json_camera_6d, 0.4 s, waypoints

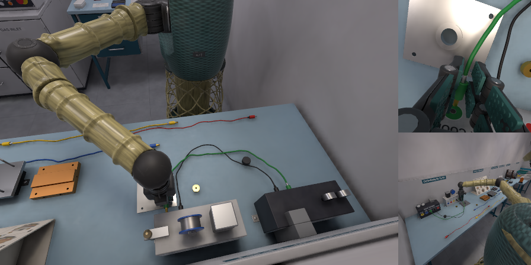R -113 214 605, -3 56 83, 98 -14 13, 15. Base. Camera 692, 3 -57 -82
{"arm": {"position": [-0.113, 0.214, 0.605], "rotation": [-0.190, -0.815, 0.548, 0.981, -0.139, 0.134], "gripper": 0.015}, "base": [0.000, 0.000, 0.000]}

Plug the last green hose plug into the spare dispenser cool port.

{"arm": {"position": [-0.111, 0.225, 0.597], "rotation": [-0.190, -0.815, 0.548, 0.981, -0.139, 0.134], "gripper": 0.000}, "base": [0.000, 0.000, 0.000]}
